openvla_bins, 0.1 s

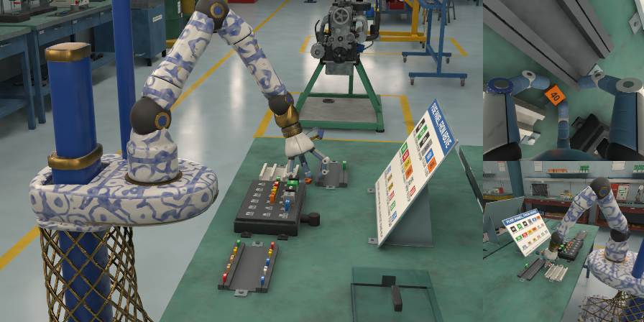R 209 60 2014, 37 92 12, 2 12 -99, 47, tips 0 -32 132, 27 16 132, -27 15 133. Base. Camera 705, -1 -95 -32

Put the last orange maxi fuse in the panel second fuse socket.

128 128 128 128 128 128 87 128 127 129 128 128 128 127 128 128 128 128 128
